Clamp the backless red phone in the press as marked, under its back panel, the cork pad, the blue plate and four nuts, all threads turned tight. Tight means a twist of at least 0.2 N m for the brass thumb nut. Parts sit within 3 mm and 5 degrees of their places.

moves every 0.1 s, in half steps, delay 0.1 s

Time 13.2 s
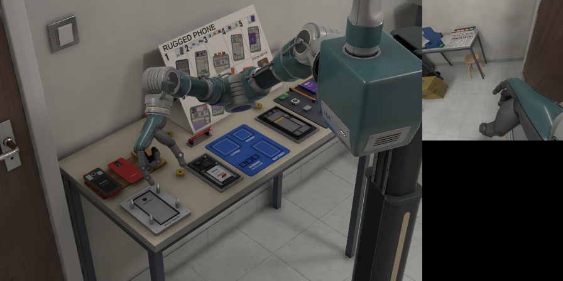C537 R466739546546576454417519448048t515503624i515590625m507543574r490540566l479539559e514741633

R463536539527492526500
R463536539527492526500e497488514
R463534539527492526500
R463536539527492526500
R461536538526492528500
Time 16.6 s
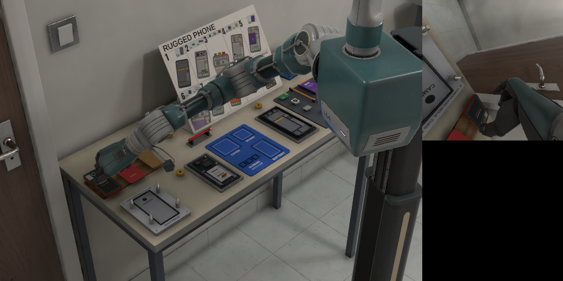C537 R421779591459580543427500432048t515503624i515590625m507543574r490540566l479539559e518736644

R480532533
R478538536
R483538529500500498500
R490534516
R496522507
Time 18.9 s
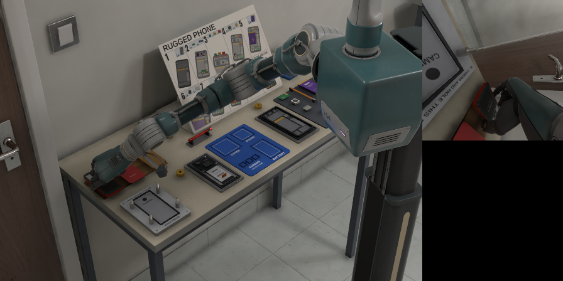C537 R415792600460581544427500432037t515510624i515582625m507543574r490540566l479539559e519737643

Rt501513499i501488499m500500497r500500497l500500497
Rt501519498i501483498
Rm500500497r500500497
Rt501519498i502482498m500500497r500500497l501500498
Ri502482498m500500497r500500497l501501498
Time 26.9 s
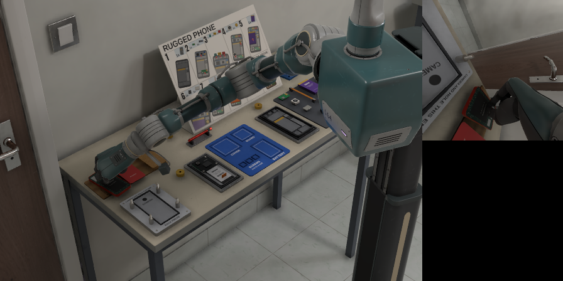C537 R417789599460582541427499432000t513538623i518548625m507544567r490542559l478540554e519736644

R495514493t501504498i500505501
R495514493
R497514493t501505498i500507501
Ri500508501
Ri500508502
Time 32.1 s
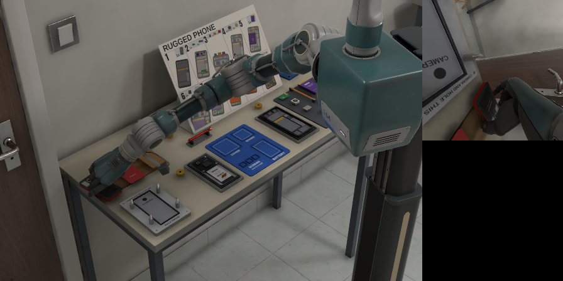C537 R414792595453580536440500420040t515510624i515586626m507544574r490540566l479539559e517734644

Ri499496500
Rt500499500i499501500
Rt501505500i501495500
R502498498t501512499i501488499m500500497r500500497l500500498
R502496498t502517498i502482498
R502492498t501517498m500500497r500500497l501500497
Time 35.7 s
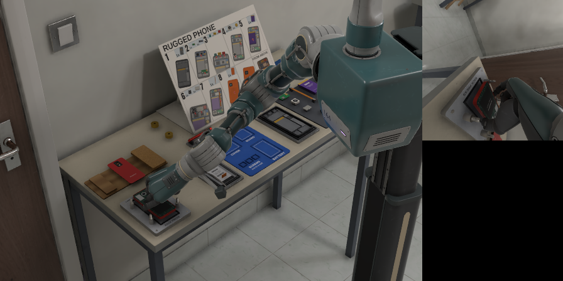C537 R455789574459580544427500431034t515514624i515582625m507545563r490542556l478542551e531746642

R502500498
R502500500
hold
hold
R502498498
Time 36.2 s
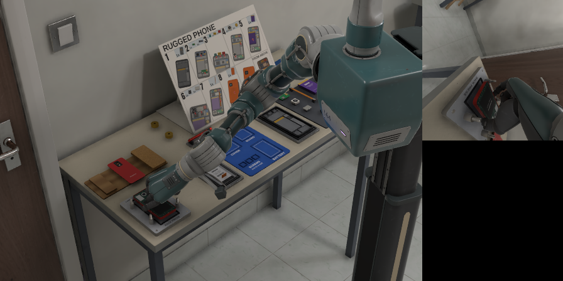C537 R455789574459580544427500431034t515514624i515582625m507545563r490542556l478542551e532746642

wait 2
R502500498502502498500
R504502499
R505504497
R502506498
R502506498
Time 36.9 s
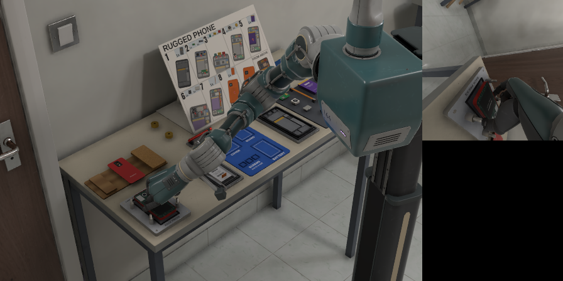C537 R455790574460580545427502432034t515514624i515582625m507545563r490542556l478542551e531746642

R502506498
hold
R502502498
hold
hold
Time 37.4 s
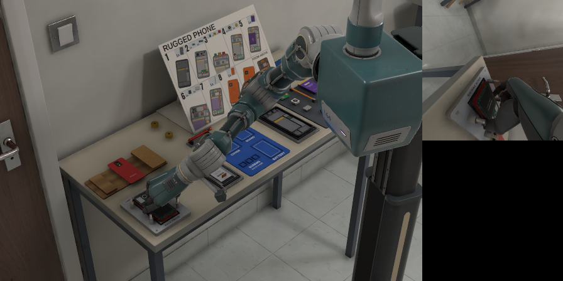C537 R455791574460580545427501432034t515514624i515582625m507545563r490542556l478542551e532747641

hold
Rt501509499i501491499
Rt499500500i501500500
Rt500499500i500501500
Rt500499500i500502500
Rt500499500i500502500
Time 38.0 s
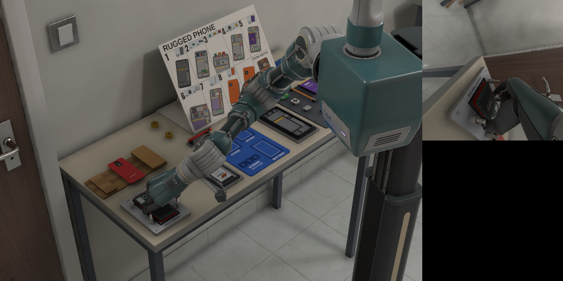C537 R455791574460580545427501432037t515512624i515583625m507545563r490542556l478542551e532747641

Rt500498500i500503500
Rt500494500i500505500m500499504r500500503l501498502
Ri500505500m500499506r500499504l500499503
Ri500503500r500497505l501498506
Rt500499500i500499500m500500506r500499506
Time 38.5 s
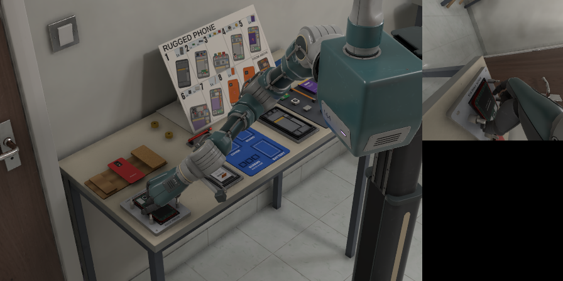C537 R455791574460580545427502432044t515507624i515589625m507544566r490542559l478540553e532747641

Rm500500506l500500502
Ri500498500r500501503l500500502
Rr500500502
R502496498l501499503
R502492498l500500501
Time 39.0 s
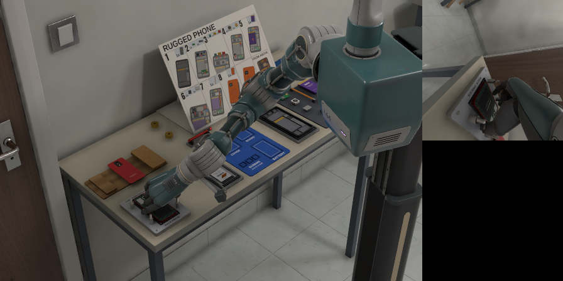C537 R455791574460580545427502432044t515506624i515588625m507544574r490540565l479539559e532747641

R502486500l500500501
R502472502
R499450504
R487444522
R469456555498500500500
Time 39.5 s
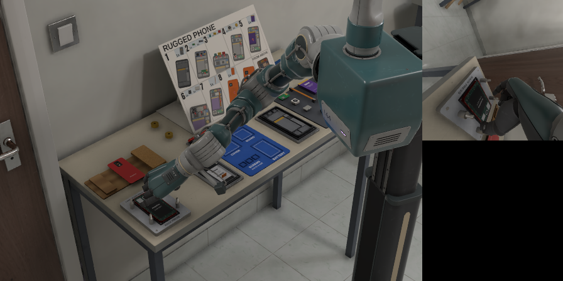C537 R454782576460580545427501432044t515506624i515588625m507544574r490540566l479539559e530743644

R455476580
R449492589
R452500586498500500500
R456500578e499442543
R462500567498500500500
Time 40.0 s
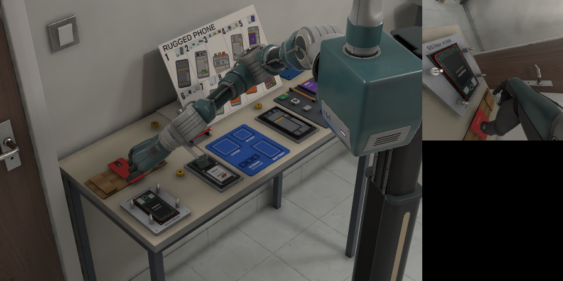C537 R443779596461581543427501432044t515506624i515588625m507544574r490540566l479539559e530731655

R469500555
R479500538
R488498524500500500500
R495500513
R498500508
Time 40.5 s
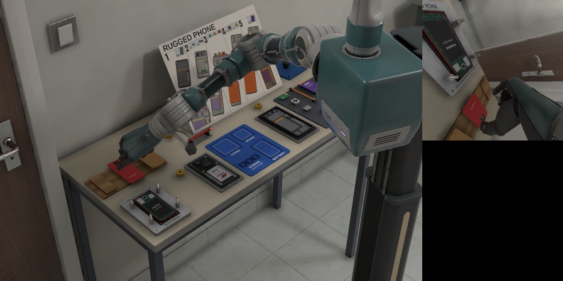C537 R436780607461582543427500432044t515506624i515588625m507544574r490540566l479539559e529722661

hold
R502498500
hold
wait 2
R497508505t500504500i500495500
R489518514
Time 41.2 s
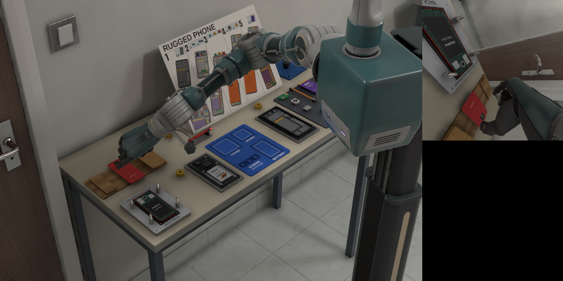C537 R435780608461582543427500432044t515506624i515588625m507544574r490540566l479539559e529722661

R483530521t500504500i500495500
R482536525t500504500i500496500
R487536520498500500500t499500500i500499500
R492530510t500508500i501491500m500500499r500500499l500500499
R497518503t500501500i500499500m499500500r500500501l501500500
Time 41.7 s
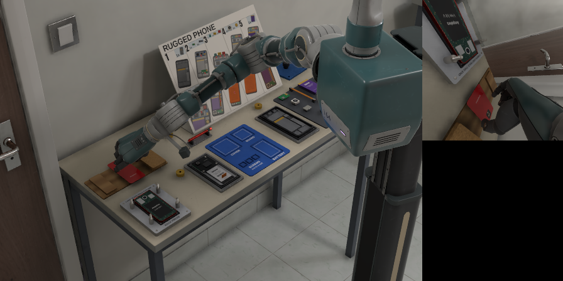C537 R431789614462582542426500432036t515511624i515581625m507544574r490540566l479539559e529724660

R500508500t501505500i501494500r499500500
R502502498t500498500i500504500r500500501l500500501
Rt500499500i500503500m500500501
R502500498
hold
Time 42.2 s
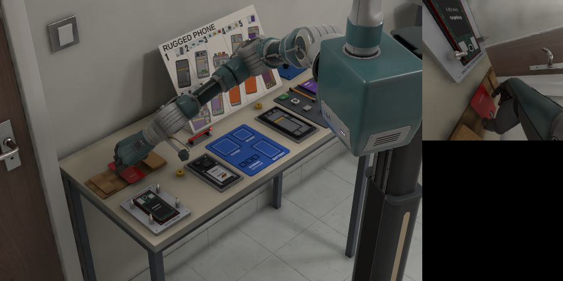C537 R430791614461582542426500432033t515514625i515580625m506544574r490540566l478539560e529726659

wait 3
R504500499t500506500i500494500
R504502501t500511500i500489500
Rt500504500i500496500m500500499r500500499l500500499
Ri500499500m500499500r499500500l501500500
Rt500503500i500497500
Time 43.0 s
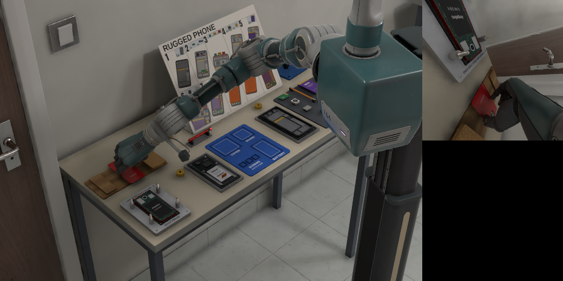C537 R431791614461582542426500432022t515521625i515573625m506544574r490540566l478539560e529726659

Rt500504499i500495499
Rt500502500i499498500
Rt500502500i500498500m500501500
Rt500507499i500494499m500501499r500500499l500500499
R502496498t501511498i501489498m500500497r500500497l500500497
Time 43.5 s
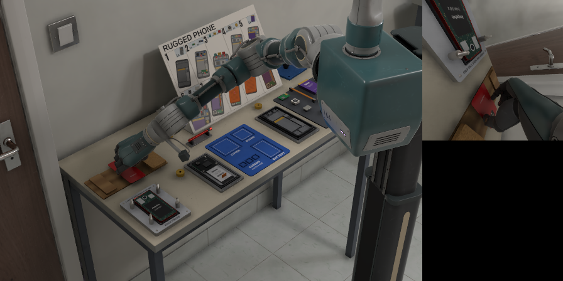C537 R431791614461582542426500432021t515521625i515572626m506543574r490540566l479539560e529726659

Rt501512497i501488497m500500497
R502496498m500500497r500500497
R502496498m500500497r500500497l501501498
R502496498m500500497l501501498
R502494498m500500497r500500497l501501498
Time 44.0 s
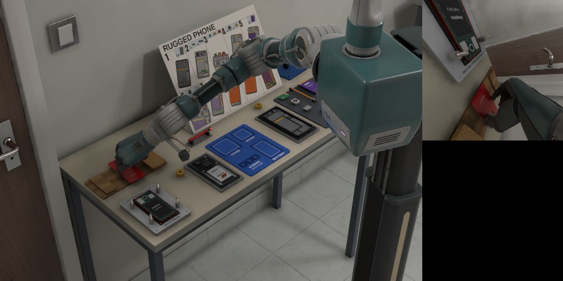C537 R431791614461582542426500432021t515521624i515572625m506543570r490540562l479540556e529726659

R502492498m500500497r500501497l500500498
R502486498
R502482498m500500497r500501497l500500498
R502480498
R502480500
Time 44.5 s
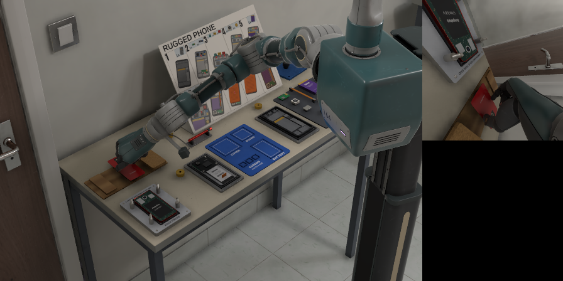C537 R431788614461582542426500432021t515521624i514572625m506543565r490541558l478540553e529724660

R502484500m500501498r500501498l500501498
R502488498
hold
hold
hold
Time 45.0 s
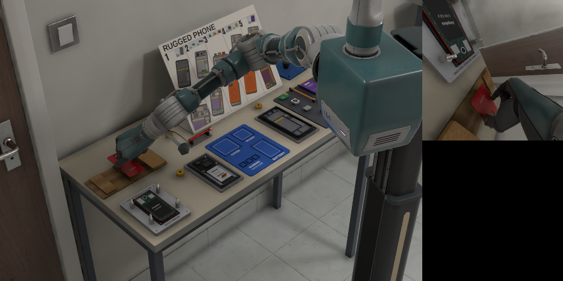C537 R431785614461582542426500432022t515521624i514572625m506544563r490542556l478541551e529723661

R502484498
R506470493
R515460477
R528460457
R539470437
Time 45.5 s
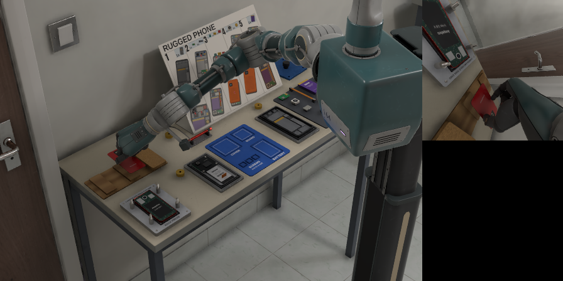C537 R433779611461582542426500432022t515521624i514572625m506544563r490542556l478541551e528720662

R546484422
R552494413500498500500
R554496414
R554496414
R552498415
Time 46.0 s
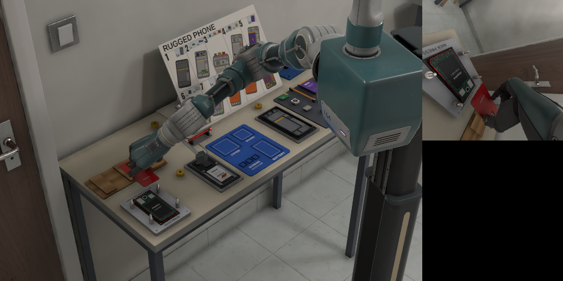C537 R445776590461582542427500431022t515521624i514572625m506544563r490542556l478541551e528729656

R546508422500498500500
R541520435
R528532457
R517540477e508520483
R508532490e505508495
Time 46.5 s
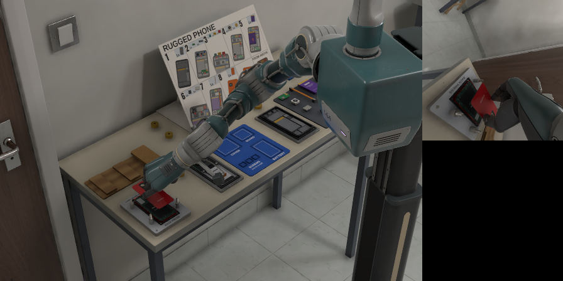C537 R455781574461582541428500431022t515521624i514572625m506544563r490542556l478541551e529742645

R505520495
R502510498
R502506500
hold
R502500498
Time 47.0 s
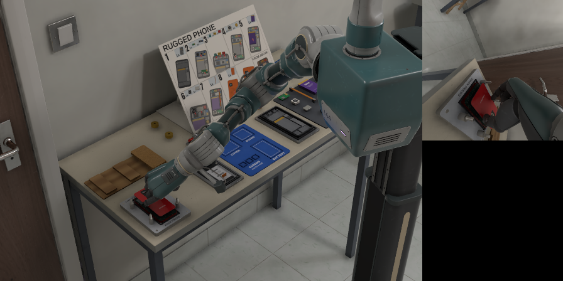C537 R455786573461582541428500431022t515521624i514572625m506544563r490542556l478541551e530744644

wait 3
R502508498500498498500
R503516497501498496500
R503514497
R502508498
R502504498
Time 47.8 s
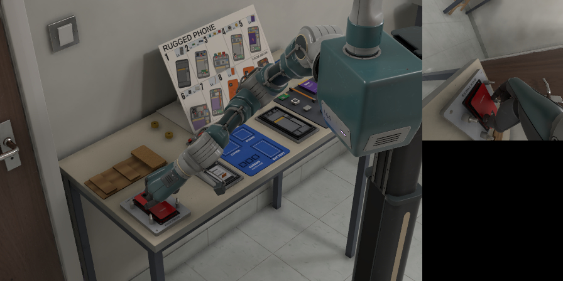C537 R455788573462583541428502430022t515521624i514572625m506544563r490542556l478541551e530744643

R502502498
R502502498
R502502498
hold
hold
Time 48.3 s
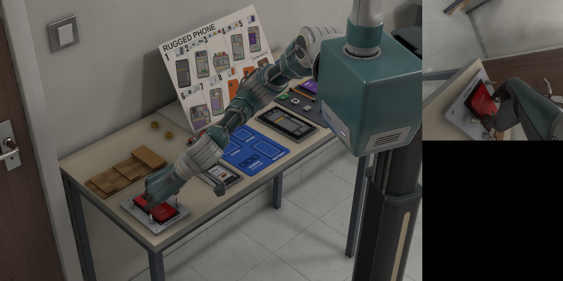C537 R455789573462583541428502430022t515521624i514572625m506544563r490542556l478541551e530744643

hold
Rt501510498i502490498m500500501r500501501l500500501
Rt500501500i501500500m500499505r500499502l501499503
Rt500490500i501510500m500501507r500499506l501498507
Rt500487500i500514500m500501508r500498509l501498505
Rt500487500i500515500m500500506
Rm500499504l500500502
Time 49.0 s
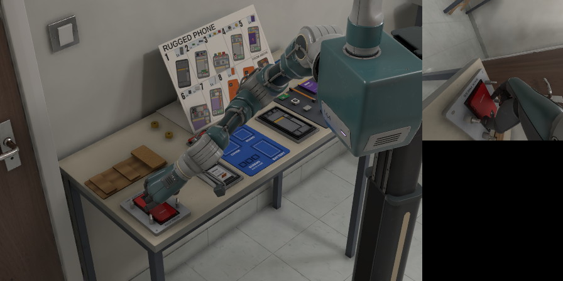C537 R455789573462583541428502430032t515515624i515578625m506545570r490541562l479539556e530744643

Ri500502500m500499503
Rl500500502
hold
Ri500499500
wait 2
R502494498
R502486498
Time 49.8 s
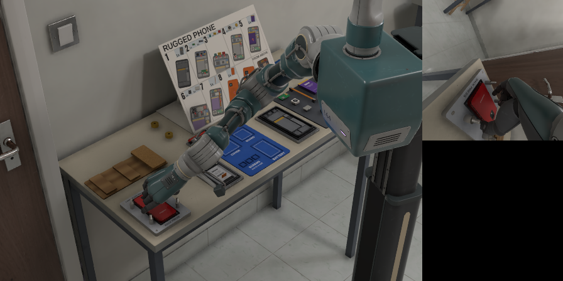C537 R455789573462583541428502430042t515507624i515586625m506544575r490540566l478539559e530744643

R502470500
R501450504
R498446526
R495458560
R495480589
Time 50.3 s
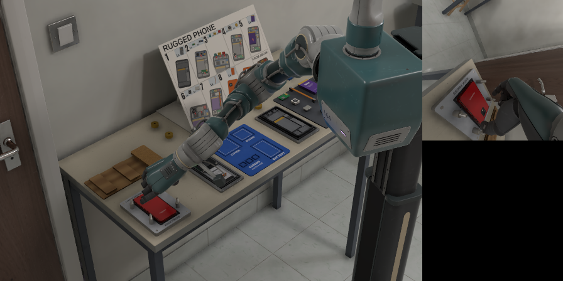C537 R455780575462583541429502430042t515507624i515586625m506544575r490540566l478539559e528741646

R494494601500502502500
R494504601
R494506601
R495506597e515400554
R495506587500502502500e505402542
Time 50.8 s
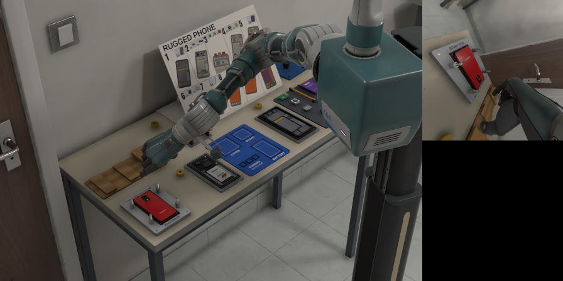C537 R453779601462583541428501431042t515507624i515586625m506544575r490540566l478539559e534720665

R496506575e502416529
R497502561
R498502545
R500500527
R501500515
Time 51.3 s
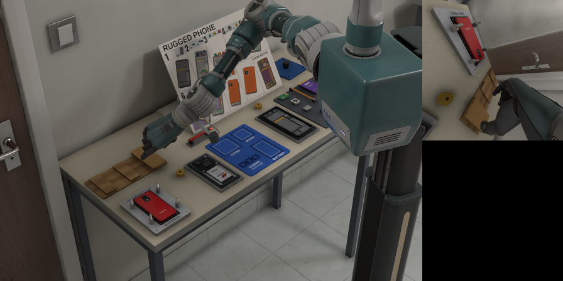C537 R451780620461583541427500432042t515507624i515586625m506544575r490540566l478539559e535699672

R502500509
hold
R502498500
hold
hold
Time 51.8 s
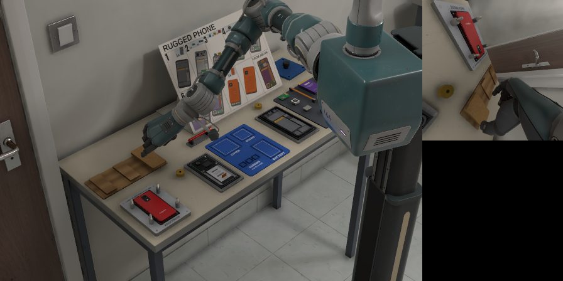C537 R451780623461582541427500432042t515507624i515586625m506544575r490540566l478539559e534696672

hold
R497508505
R489520514
R481532522
R478538524500502500500
R485538519
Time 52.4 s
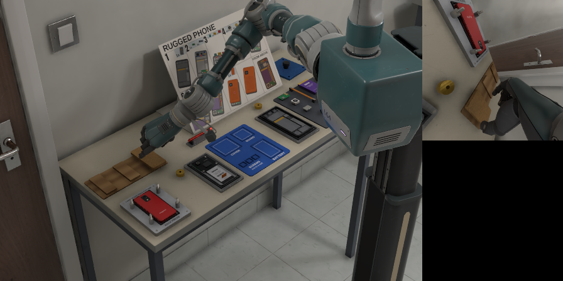C537 R448784625461582541427500432042t515507624i515586625m506544575r490540566l478539559e535701672

R493532511
R497520505
R500510502
R502504498
R502502498
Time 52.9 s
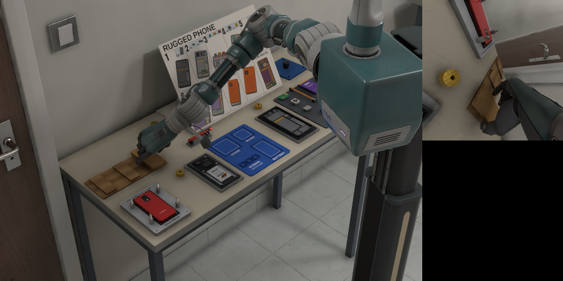C537 R446792629462582542426500432042t515507624i515586625m506544575r490540566l478539559e537709670

hold
hold
hold
Rt500505500i500495500
R504496499
Ri500495500
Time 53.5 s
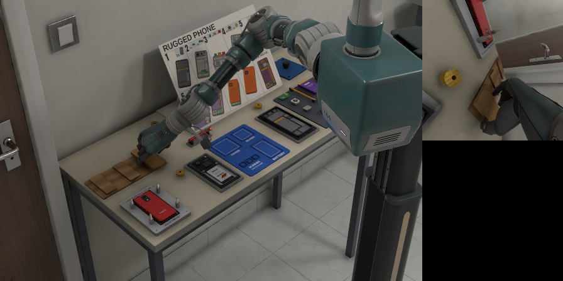C537 R446792629462582542426500432037t515510624i515582625m506544575r490540566l478539559e537709670

Rt500504500i500495500
Ri500495500
Rt500503500i500495500
Rt500499500i500499500
Rt500504500i500496500m500500499
Rt501509499i501492499m500500497r500500497l501500498
Rt501512499i501489499
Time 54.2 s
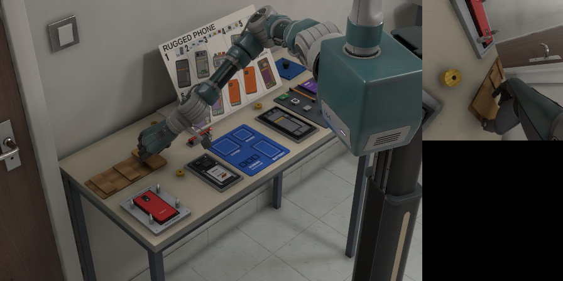C537 R446792629462582542426500432032t515513624i515577626m506544574r490540566l478539559e537709670

Rm500500497r500500497l501501497
Rt501513499i501488498m500500497r500500497
Rm500500497r500500497l500500498
Ri501488498m500500497r500500497l500500498
Rm500500497r500500497l500500498
hold
Rm500500497r500501497l500501498
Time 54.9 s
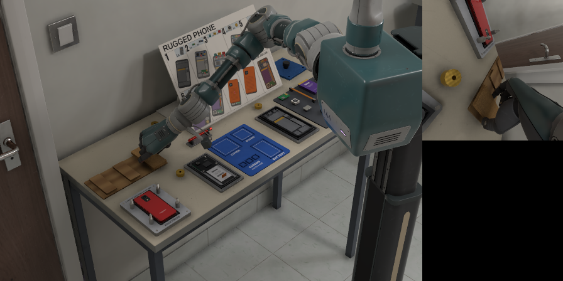C537 R446792629462582542426500432030t515514625i515576625m506544567r490540559l479540554e537709670

hold
R502494500m500500497l500501498
R502488500
R501472496t500513498m500501498r499501499l500501499
R501452494
R505440477
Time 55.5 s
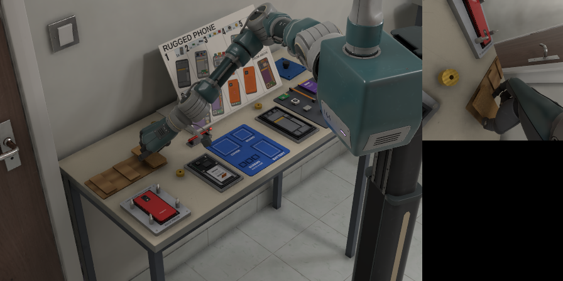C537 R446788628462582542426500432031t515515625i515576625m506544563r490541556l478542551e535703671

R512438445r500502499
R516452418
R518474400
R520492392
R518494389
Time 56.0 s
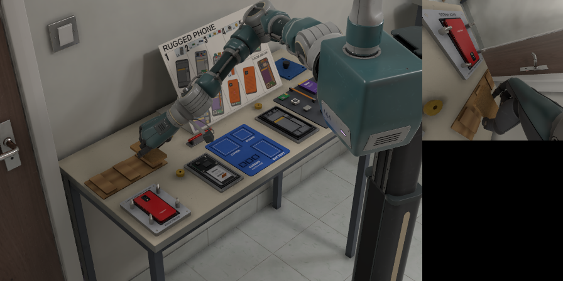C537 R449777613462582542426500432031t515515624i515576625m506545563r490543556l478542551e534707669

R520494392
R520496392
R521500396498500502500
R518510408
R516522430
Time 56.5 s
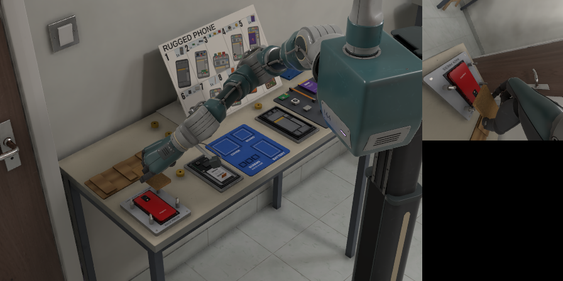C537 R454776582462583541427499432031t515515624i515576625m506545563r490543556l478542551e529738650

R510536455
R507538477
R504530491
R502516498
R502508498
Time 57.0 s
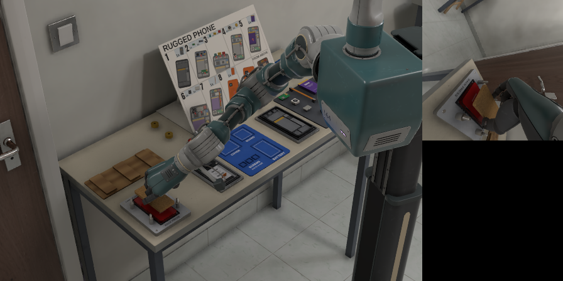C537 R455784573461583541427499432031t515515624i515576625m506545563r490543556l478542551e530744643

R502504498
hold
hold
hold
R503508495504502499500
R506516493507504497500
